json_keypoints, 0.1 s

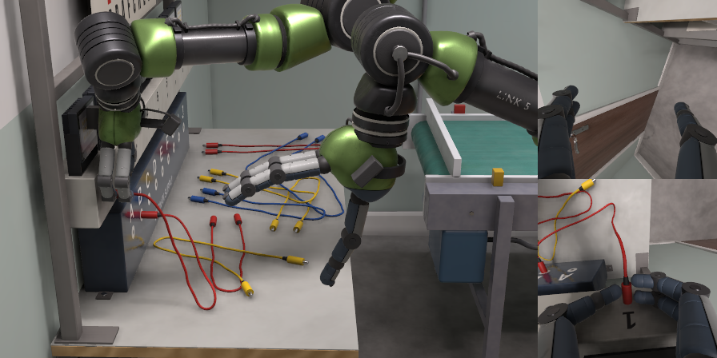R 630 0 195, 5 5 -100, -2 100 5, 12, tips 0 -15 127, 12 13 130, -12 14 130. L 390 252 260, 71 7 -70, -70 -7 -71, 126, tips 0 75 145, 12 -74 147, -12 -74 147. Base. Camera 367 1064 645, 5 -93 -37, -100 -4 -2
{"right": {"points": [623.8, -6.1, 314.5, 630.5, -15.9, 194.1, 629.8, 16.0, 195.7], "thumb": [0.0, -15.5, 127.4], "index": [11.5, 12.9, 129.9], "middle": [-11.5, 14.3, 129.6]}, "left": {"points": [304.8, 243.6, 344.2, 338.8, 247.2, 208.0, 440.9, 257.3, 312.0], "thumb": [0.0, 75.2, 145.4], "index": [11.5, -74.0, 146.5], "middle": [-11.5, -74.1, 146.5]}, "base": [0.0, 0.0, 0.000]}

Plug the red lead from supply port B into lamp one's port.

{"right": {"points": [618.1, -7.7, 319.4, 627.3, -22.6, 198.5, 626.0, 22.7, 201.4], "thumb": [0.0, -21.7, 129.8], "index": [11.5, 20.1, 130.6], "middle": [-11.5, 20.1, 130.8]}, "left": {"points": [304.2, 243.7, 344.4, 338.3, 247.3, 208.2, 440.3, 257.4, 312.2], "index": [11.5, -74.1, 146.5]}}
